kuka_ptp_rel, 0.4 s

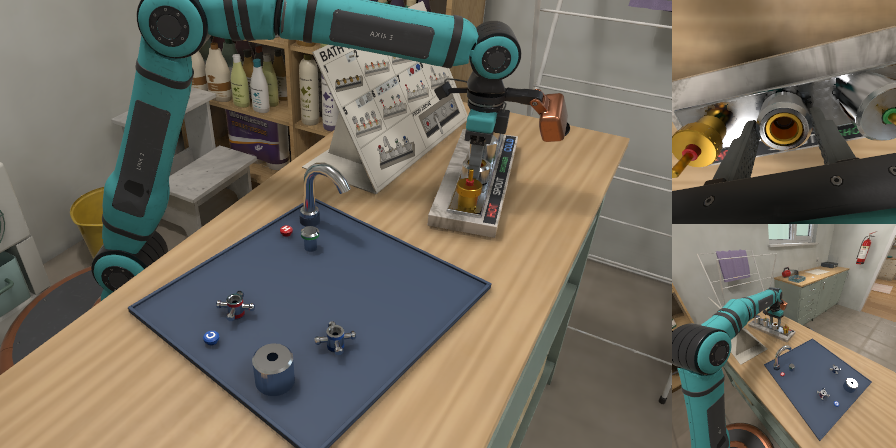R joints 4 16 84 0 80 14, 814 -52 72, -1 0 -100, 31 95 0, 53. Base. Camera 567 -1078 652, -2 82 -58, 100 2 -1

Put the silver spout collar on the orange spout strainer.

PTP_REL {A1 0.01, A2 0.01, A3 0.14, A4 0.00, A5 -0.15, A6 -0.01}
GRIP(43.4)
